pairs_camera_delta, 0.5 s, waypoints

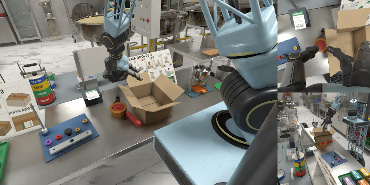R -117 -76 846, -8 52 85, 97 -16 18, 24, tips 0 -27 175, 30 119 162, 0 20 177, -30 123 159. Camera 1470, -3 -83 -56

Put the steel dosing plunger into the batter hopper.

position x=-166 y=+33 z=-68 rotation rx=-2.7 ry=-20.3 rz=-14.8 grip=+6 thumb thumb_x=+0 thumb_y=-1 thumb_z=+0 index index_x=+0 index_y=+5 index_z=-4 middle middle_x=+0 middle_y=+5 middle_z=+1 ring ring_x=+0 ring_y=+2 ring_z=-2
